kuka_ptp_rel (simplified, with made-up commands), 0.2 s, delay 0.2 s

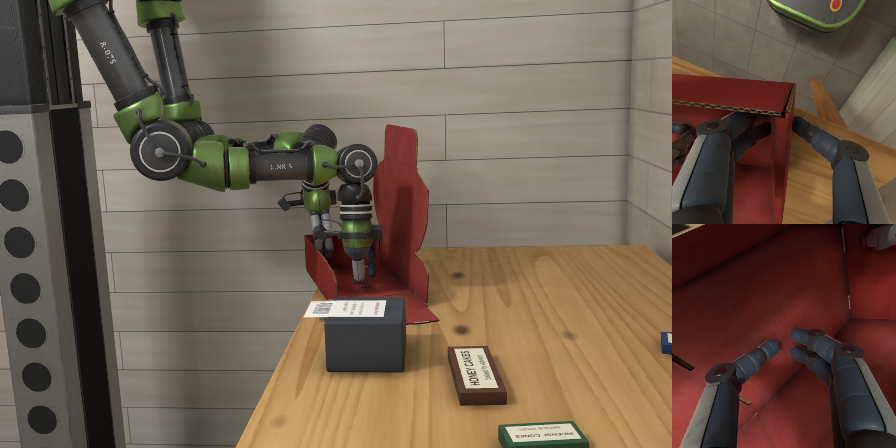R joints -15 15 74 -8 -91 -70, 542 -38 804, 5 53 -85, 6 85 53, 11, tips 0 -13 145, 12 15 147, -12 14 146. L joints -23 1 94 -27 -112 -57, 438 102 819, 8 -14 -99, -27 95 -16, 18, tips 0 15 143, 12 -20 146, -12 -19 146. Torso joints 687. Base. Camera 673 -1435 1187, -13 97 -19, 99 12 -4

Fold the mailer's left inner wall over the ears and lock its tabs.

R: GRIP(41.6)
R: SET_thumb({thumb_x 0.0, thumb_y -1.0, thumb_z 0.0})
L: PTP_REL {A1 2.84, A2 -1.93, A3 2.31, A4 4.11, A5 2.91, A6 -1.14}
L: GRIP(1.6)
L: SET_thumb({thumb_x 0.0, thumb_y -1.2, thumb_z -0.3})
L: SET_index({index_x 0.0, index_y 1.7, index_z -0.7})
L: SET_middle({middle_x 0.0, middle_y 1.5, middle_z 0.2})
